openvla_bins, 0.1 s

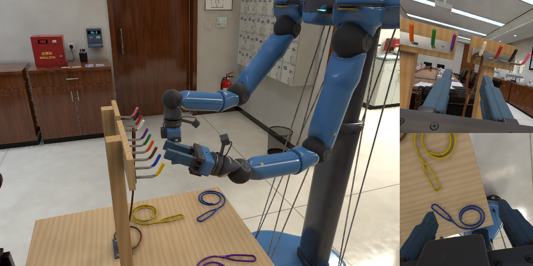R -103 84 1184, -2 92 40, -20 -39 90, 94. L -85 47 837, -91 -30 -29, -16 -40 90, 43. Base. Camera 773, 2 -92 -40

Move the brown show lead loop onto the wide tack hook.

128 128 128 128 128 128 255 114 134 132 128 128 128 109 128 128 128
